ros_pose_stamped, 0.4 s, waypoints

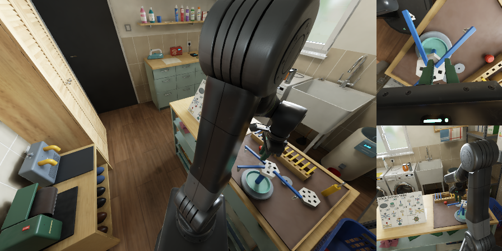R 290 -271 224, 1 0 -100, 99 -12 1, 21. Base. Camera -89 11 712, 73 10 -68, 13 -99 0
pose: {position: {x: 0.2904, y: -0.2713, z: 0.2237}, orientation: {x: 0.749, y: 0.663, z: 0.002, w: 0.002}}
gripper: {position: 0.0210}
base: {forward: 0.0000, left: 0.0000, turn_left: 0.000}

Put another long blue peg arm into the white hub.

pose: {position: {x: 0.3691, y: -0.3164, z: 0.2052}, orientation: {x: 0.925, y: 0.381, z: 0.002, w: -0.002}}
base: {forward: 0.0001, left: 0.0000, turn_left: 0.000}
